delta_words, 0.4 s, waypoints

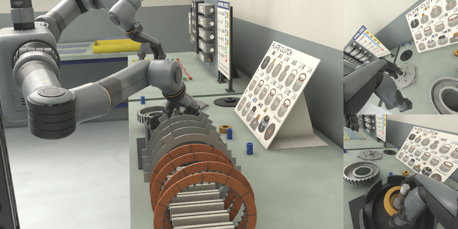R -3 405 1233, -28 92 28, 80 6 60, 77, tips 17 -1 124, 28 97 124, 6 87 125, -14 43 56. L -85 291 1551, 0 100 0, -75 0 -66, 70, tips 17 -3 124, 27 -90 125, 6 -90 125, -16 -90 121. Base. Camera 493, -1 29 96, 100 4 0

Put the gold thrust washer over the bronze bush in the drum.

R right 2 down 4 near 1 tipaway 3 tipleft 2 close 15t502522501i498482501m500498500r500500500 L right 0 close 1t500500500i500501500m500500500r500500500 B500500500
